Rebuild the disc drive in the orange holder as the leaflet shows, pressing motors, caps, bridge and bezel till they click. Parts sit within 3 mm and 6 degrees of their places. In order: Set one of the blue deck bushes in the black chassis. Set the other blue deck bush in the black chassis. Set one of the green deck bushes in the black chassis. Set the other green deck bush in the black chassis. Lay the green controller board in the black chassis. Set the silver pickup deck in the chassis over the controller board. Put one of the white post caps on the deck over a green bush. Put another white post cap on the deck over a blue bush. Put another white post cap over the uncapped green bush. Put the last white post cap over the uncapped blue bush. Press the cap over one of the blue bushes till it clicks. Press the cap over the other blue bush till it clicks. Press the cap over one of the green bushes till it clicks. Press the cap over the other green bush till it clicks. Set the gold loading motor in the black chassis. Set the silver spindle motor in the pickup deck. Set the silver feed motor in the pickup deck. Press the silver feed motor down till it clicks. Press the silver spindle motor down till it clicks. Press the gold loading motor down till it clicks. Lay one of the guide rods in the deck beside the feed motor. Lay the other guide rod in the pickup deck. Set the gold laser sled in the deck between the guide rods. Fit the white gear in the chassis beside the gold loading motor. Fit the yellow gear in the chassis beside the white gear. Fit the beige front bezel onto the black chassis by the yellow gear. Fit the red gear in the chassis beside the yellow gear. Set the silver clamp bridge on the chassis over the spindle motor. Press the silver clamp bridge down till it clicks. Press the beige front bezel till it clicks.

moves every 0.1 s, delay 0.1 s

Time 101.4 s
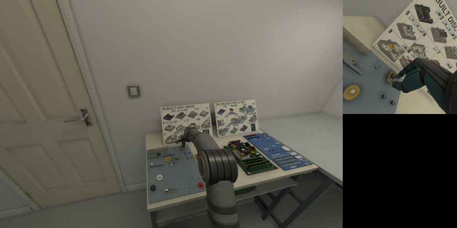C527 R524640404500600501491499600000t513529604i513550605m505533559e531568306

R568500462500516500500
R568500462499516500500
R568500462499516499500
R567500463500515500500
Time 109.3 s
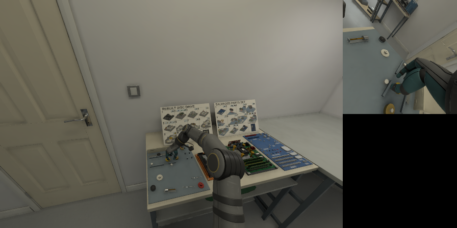C527 R500643379500600500402500479011t513523604i513556605m505537562e541576314

hold
hold
hold
hold
R501499500
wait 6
R501508497
R501515495
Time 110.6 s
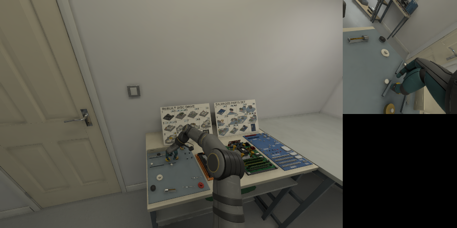C527 R500643379500600500402500480011t513523604i513556605m505537562e542575314

R501519494
R500518495
R500515497
R501510499
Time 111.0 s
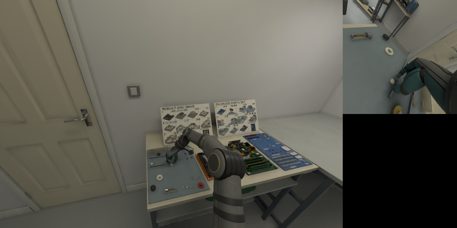C527 R500650377500600500402500480011t513523604i513556605m505537562e542576314

R501506500
hold
hold
hold
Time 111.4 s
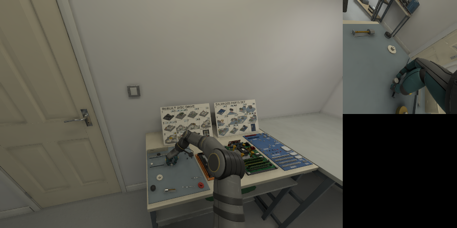C527 R501652377500600500402500480011t513523604i513556605m505537562e543577314

Rt500503500i500499500
Rt500505500i500496500
hold
Rt500504500i500496500
Rt500504500i500496500
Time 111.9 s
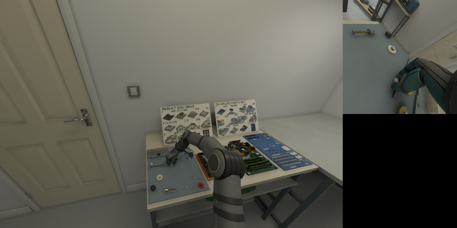C527 R501652377500600500402500480004t513528604i513552605m505537562e542577314

Rt500504500i500496500
Rt500502499i500499499
Rt501505498i501495498m500500499
Rm500500497
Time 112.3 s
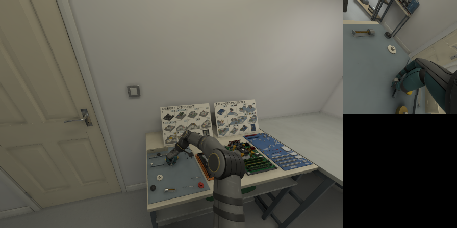C527 R501652377500600500402500480003t513529605i513551605m505537562e542577314

Rt500506499
Rt500505499i501495499m500500497
Rm500500497
hold
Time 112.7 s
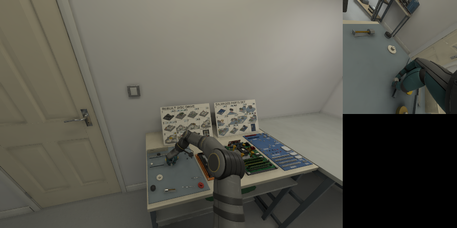C527 R501652377500600500402500480002t513529604i514551605m505537558e542577314

hold
Rm499498500
Rm499498500
hold
Rm500498499
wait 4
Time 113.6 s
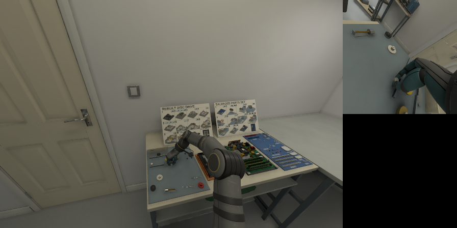C527 R501652377500600500402500480000t513529604i514551605m505533556e542577314

hold
R500497500
R500495500
R502491500500502500500
R505487501500504500500
R515480504500508500500
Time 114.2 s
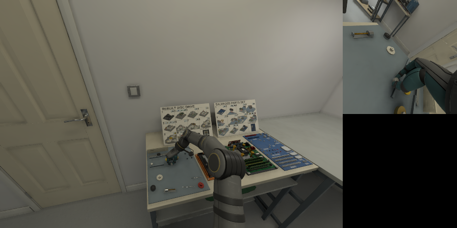C527 R501650377500600500402500481000t513529604i514551605m505533556e542576314

R528476508500513500500
R548481513500522501500
R565489517500530501500
R575496519500536501500
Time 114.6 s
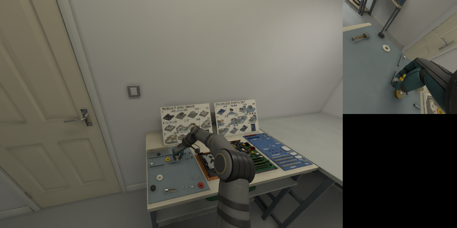C527 R513643380499600500400499501000t513529604i514551605m505533556e545572310

R577499519500538500500
R573500519500535500500
R566501517500530500500
R554502514500522500500
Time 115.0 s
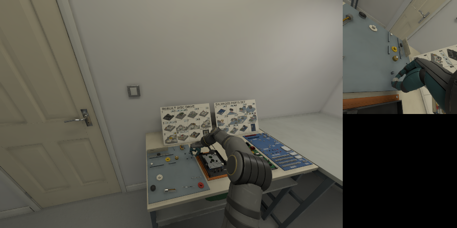C527 R543642387499600500413499549000t513529604i514551605m505533556e554571305

R542504511501515500500
R527505507501509500500
R514505504
R506502502
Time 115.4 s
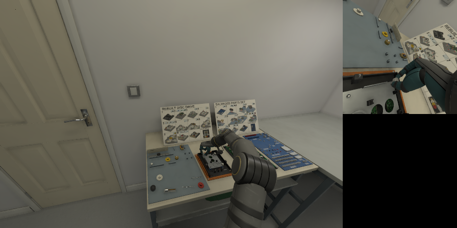C527 R555644390498600501421498562000t513529604i514551605m505533556e557573305

hold
R500500500
hold
hold
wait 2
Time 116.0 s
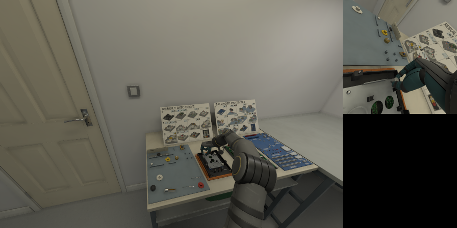C527 R556644390499600501421498562000t513529604i514551605m505533556e557573305

R499500500
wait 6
R500501500
R500503500
R500504500
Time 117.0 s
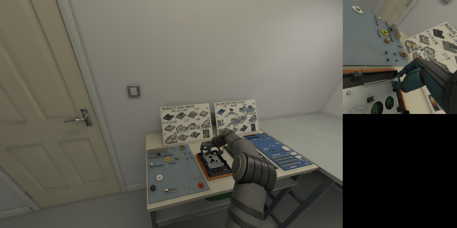C527 R555645390499600501421498562000t513529604i514551605m505533556e557573305

R500505500
R500506500
R500505500
R500503500
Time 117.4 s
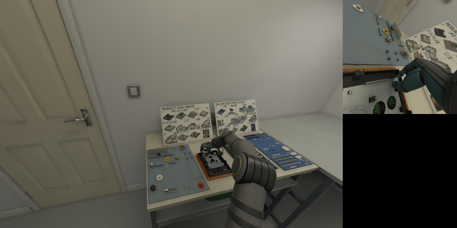C527 R555647390498600501421498562000t513529604i514551605m505533556e557574306

hold
hold
Rm500499501
Rt500502500i500498500m500499500
Rt500499500i500501500m500501500
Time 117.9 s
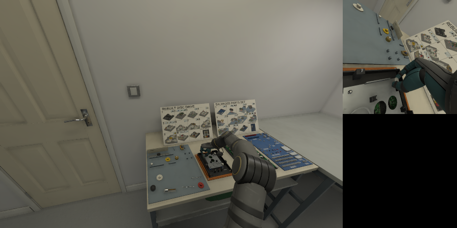C527 R555647390498600501421498562000t513529604i514551605m505533556e558574306

Rt500499500m500501499
Rt500498500i500502500
Rt500498500i500502500
Rt500496500i500504500
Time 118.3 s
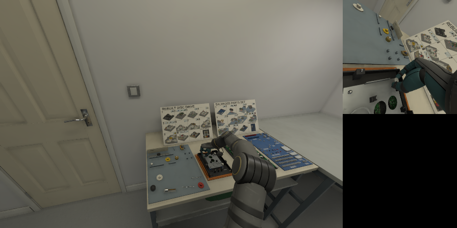C527 R555647390499600501421498562004t513527605i514553606m505534556e558574306

Rt500496500m500500502
Ri499502500m500501504
Rt500498500m500502505
Rm501501502
